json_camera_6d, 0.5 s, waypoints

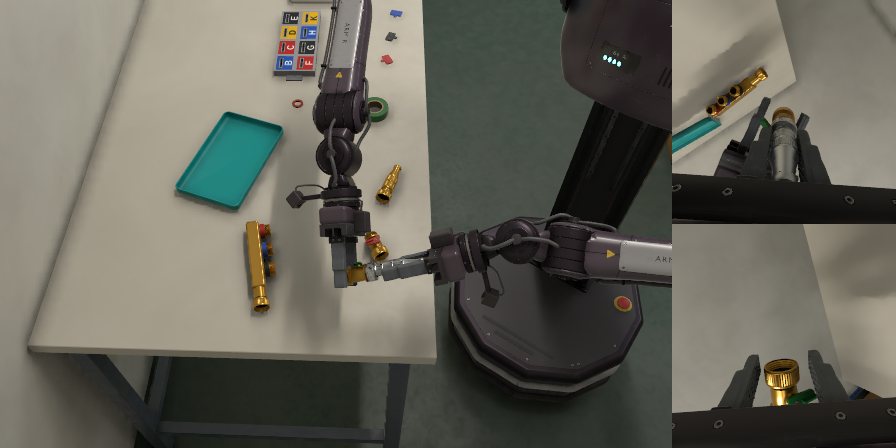R 17 94 1108, 5 100 -5, 31 3 95, 48. L 91 76 1085, -93 23 29, -21 30 -93, 24. Camera 1902, -4 -57 -82
{"right": {"position": [0.017, 0.094, 1.108], "rotation": [-0.950, 0.067, 0.305, 0.308, 0.032, 0.951], "gripper": 0.048}, "left": {"position": [0.091, 0.076, 1.085], "rotation": [0.300, 0.926, 0.227, -0.215, 0.298, -0.930], "gripper": 0.024}}

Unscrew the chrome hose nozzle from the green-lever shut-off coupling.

{"right": {"position": [0.019, 0.091, 1.104], "rotation": [-0.953, 0.029, 0.301, 0.302, 0.034, 0.953], "gripper": 0.044}, "left": {"position": [0.092, 0.075, 1.085], "rotation": [0.364, 0.549, 0.752, 0.015, 0.804, -0.594], "gripper": 0.000}}
